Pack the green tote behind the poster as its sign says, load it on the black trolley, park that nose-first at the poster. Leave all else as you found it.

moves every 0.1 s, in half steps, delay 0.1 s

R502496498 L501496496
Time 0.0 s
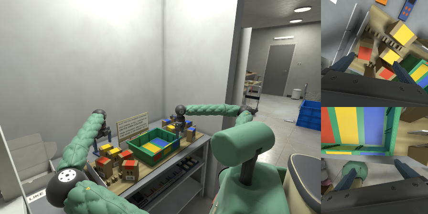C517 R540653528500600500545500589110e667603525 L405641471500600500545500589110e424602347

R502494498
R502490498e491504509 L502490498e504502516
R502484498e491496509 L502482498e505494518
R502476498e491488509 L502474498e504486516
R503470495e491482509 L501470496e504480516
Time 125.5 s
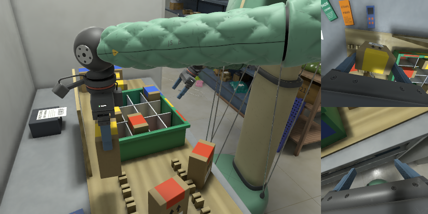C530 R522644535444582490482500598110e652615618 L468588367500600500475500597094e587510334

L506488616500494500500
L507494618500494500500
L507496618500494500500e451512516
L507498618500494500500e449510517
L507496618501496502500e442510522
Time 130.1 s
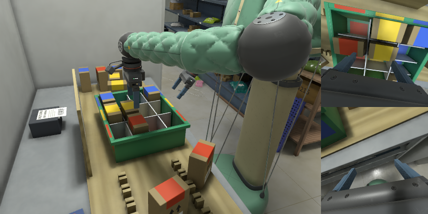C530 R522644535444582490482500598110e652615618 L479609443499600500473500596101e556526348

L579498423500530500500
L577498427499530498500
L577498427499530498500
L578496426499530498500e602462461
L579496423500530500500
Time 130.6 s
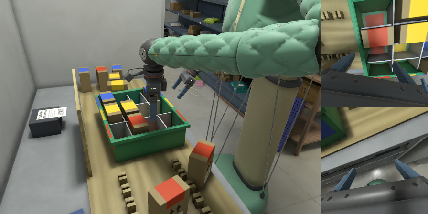C530 R522644535444582490482500598110e652616618 L499609423500600500500500600109e583519336

L577496427500530500500
L580498425499530498500
L575498426499530498500
L575498426500530500500
L579498423500530500500
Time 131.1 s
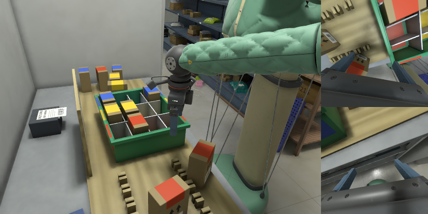C530 R522644535444582490482500598110e652615618 L519609403499600500527500596109e611510331

L577498427499528498500
L573498432499528498500
L559506444500524500500
L536518467500514500500
L516520487
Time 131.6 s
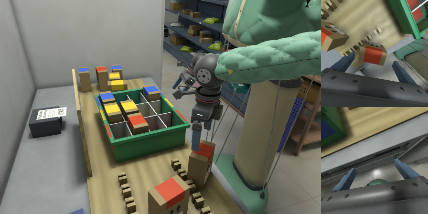C530 R523644535443582490482500598110e652616618 L535611388500600500547500588109e633502332

hold
L501500502
hold
hold
hold
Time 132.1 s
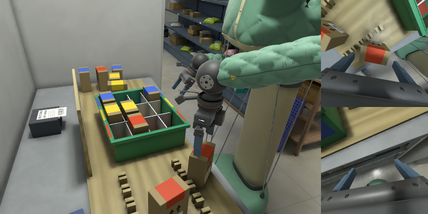C530 R522644535444582490482500598110e651616618 L535613387500600500547500588109e633502332

hold
hold
L501498504
hold
L502496503
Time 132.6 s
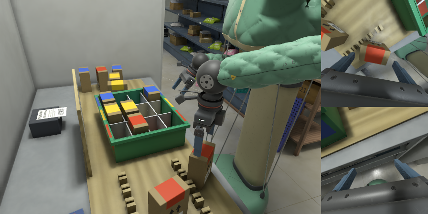C530 R522644535444582490482500598110e651616618 L535613387500600500547500588109e633502332

hold
hold
L501506502
L501516502
L501530502
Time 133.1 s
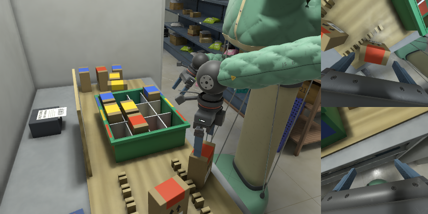C530 R523644535444582490482500598110e652616618 L535614387500600500547500588109e632502332

L501536502
L501532502
L501522502
hold
L502500503
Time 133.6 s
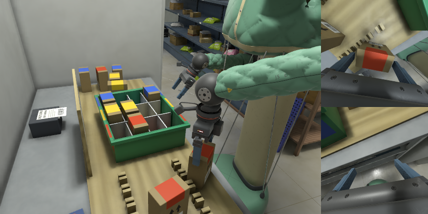C530 R522644535444582490482500598110e652616618 L535622387500600500547500588109e629505331

hold
L501498502498500501477
hold
hold
hold
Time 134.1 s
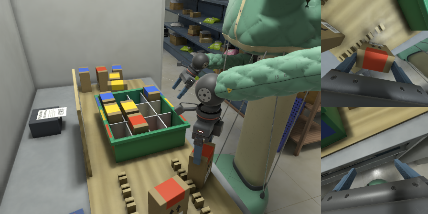C530 R522644535444582490482500598110e652616618 L535622387500600499547501588093e629505331

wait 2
L502488503500500500504
L502470503
L501442502
L501410504
L499388510
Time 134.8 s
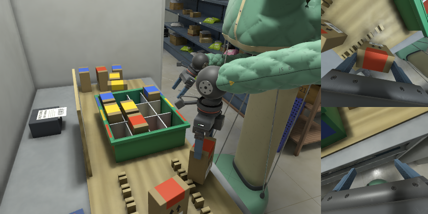C530 R522644535444582490482500598110e652616618 L535614387500600499547501588094e631503331

L496380519
L489400531500494500500
L482426545500482500500
L476450557500470500500
L473468564500464500500
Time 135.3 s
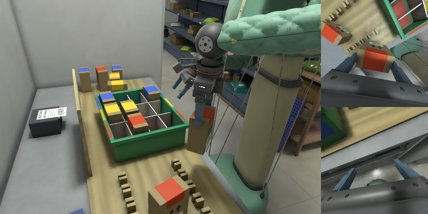C530 R523644535444582490482500598110e651616618 L532590394500600499540501592094e635499332

L471480572500460500500
L471490579501458502500e418522497
L469494583501460502500
L467494587501458502500
L466496590500458500500
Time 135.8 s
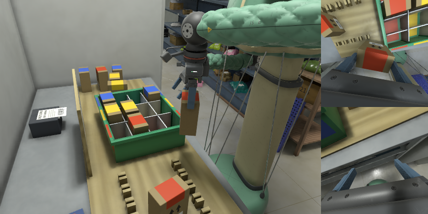C530 R522644535444582490482500598110e652616618 L524587413499600499505501600094e617505331

L468500586500460500500
L467498584500460500500
L468496582501460502500e402526522
L473496568501466502500e420518520
L482496553501476502500e441510516
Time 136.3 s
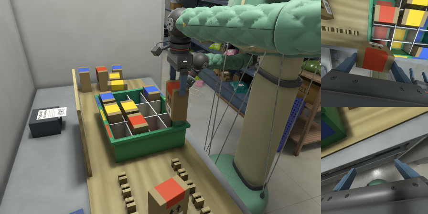C530 R522644535444582490482500598110e652616618 L515587434500600499470501595094e590513334

L492496532500486500500e464512512
L497496514500494500500e486506504
hold
hold
hold
